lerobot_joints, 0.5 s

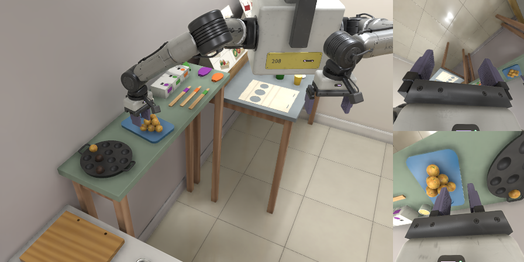R joints 116 11 116 118 -102 -52 8, 271 -576 1025, 0 1 -100, 80 -60 -1, 37. L joints 114 14 -97 90 114 -89 75, 493 -12 1230, 0 0 -100, 0 -100 0, 94. Torso joints 549. Base. Camera 1282 -386 1793, -77 1 -63, 1 100 0
{"right_j1.pos": 116.3, "right_j2.pos": 11.4, "right_j3.pos": 116.2, "right_j4.pos": 117.9, "right_j5.pos": -102.4, "right_j6.pos": -51.8, "right_j7.pos": 8.1, "right_grip.pos": 39, "left_j1.pos": 114.4, "left_j2.pos": 14.0, "left_j3.pos": -97.3, "left_j4.pos": 90.4, "left_j5.pos": 113.6, "left_j6.pos": -88.8, "left_j7.pos": 74.8, "left_grip.pos": 100, "t1.pos": 549.2, "forward.pos": 0.0, "left.pos": 0.0, "turn_left.pos": 0.0}

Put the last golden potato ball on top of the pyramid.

{"right_j1.pos": 108.5, "right_j2.pos": 21.0, "right_j3.pos": 115.0, "right_j4.pos": 91.8, "right_j5.pos": -109.0, "right_j6.pos": -59.0, "right_j7.pos": 23.2, "right_grip.pos": 39, "left_j1.pos": 114.5, "left_j2.pos": 14.0, "left_j3.pos": -97.4, "left_j4.pos": 90.4, "left_j5.pos": 113.7, "left_j6.pos": -88.8, "left_j7.pos": 74.7, "left_grip.pos": 100, "t1.pos": 549.2, "forward.pos": 0.0, "left.pos": 0.0, "turn_left.pos": 0.0}
